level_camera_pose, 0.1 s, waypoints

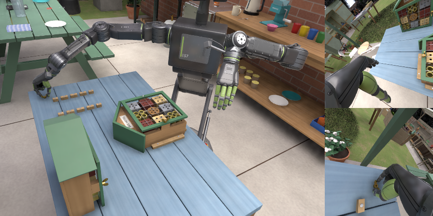R -574 748 1055, 0 100 -1, -100 0 -2, 12, tips 16 28 124, 15 66 125, 7 44 75, -10 41 66, -22 39 59. L 259 504 767, 0 100 0, 28 0 96, 96, tips 15 12 123, 21 -106 124, 4 -106 125, -13 -107 122, -28 -104 102. Base. Camera 771, 5 60 80, 100 -8 0
R357687514500600499400500498012t500500500i500500500m500500500r500500500l500500500 L565626442500600500528500596096t500500500i500500500m500500500r500500500l500500500 B500500500

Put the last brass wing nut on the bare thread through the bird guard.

R356689513500600499400500500012t501499500i500500501l500500499 B500499500
